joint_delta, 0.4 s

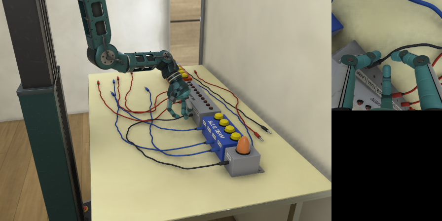R joints -22 -3 85 -44 -74 -87, 401 42 823, 13 0 -99, -51 86 -6, 25, tips 0 -22 152, 16 9 151, -19 11 153. Torso joints 823. Base. Camera 90 -1057 1417, 19 87 -45, 98 -22 -1

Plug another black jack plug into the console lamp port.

R501498501500500500492t500505500i498499502m505497500
